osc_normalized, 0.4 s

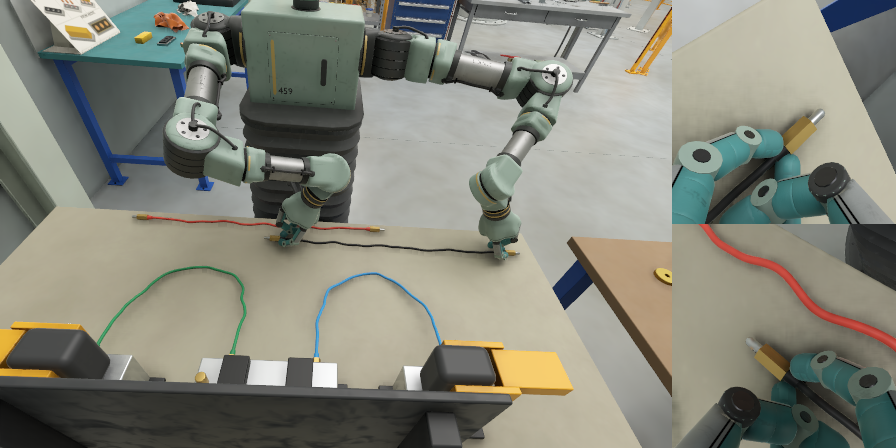R 342 -33 868, -1 -50 -87, 1 87 -50, 22, tips 0 29 102, 12 7 147, -12 7 147. L 347 557 865, 1 50 -87, 2 87 50, 16, tips 0 -28 102, 11 -3 145, -9 -2 145. Base. Camera 932 69 1484, -72 4 -69, -1 100 7

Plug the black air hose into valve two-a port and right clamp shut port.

[0.002, 0.002, -0.001, 0.000, 0.000, 0.000, 0.52, 0.000, 0.000, 0.000, 0.000, 0.000, 0.000, 0.000, 0.000, 0.000, 0.002, 0.001, -0.003, 0.000, 0.000, 0.000, 0.99, 0.000, 0.000, 0.000, 0.010, -0.019, 0.017, -0.011, -0.025, 0.021, 0.000, 0.000, 0.000]
